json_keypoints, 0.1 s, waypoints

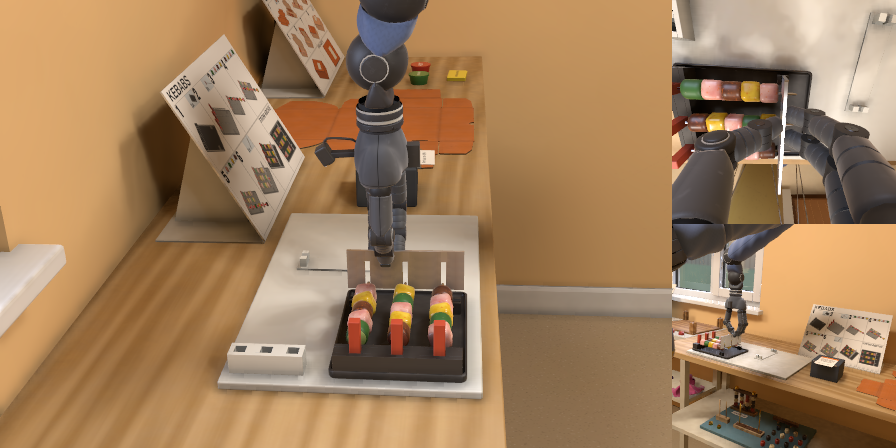R 592 137 114, 0 -6 -100, 31 -95 6, 0, tips 0 -12 176, 15 9 177, -15 9 178. Base. Camera 147 1182 651, 41 -82 -40, -90 -43 -4
{"arm": {"points": [591.9, 143.9, 233.7, 589.0, 146.3, 113.4, 595.2, 127.3, 114.5], "thumb": [0.0, -11.6, 175.9], "index": [15.2, 8.9, 177.4], "middle": [-15.2, 9.0, 177.9]}, "base": [0.0, 0.0, 0.000]}

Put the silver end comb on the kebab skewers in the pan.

{"arm": {"points": [591.2, 144.7, 226.5, 589.6, 146.7, 106.1, 595.8, 127.1, 107.4], "thumb": [0.0, 7.0, 166.6], "index": [15.2, -4.0, 171.3], "middle": [-15.2, -5.7, 171.3]}, "base": [0.2, 0.6, 0.000]}
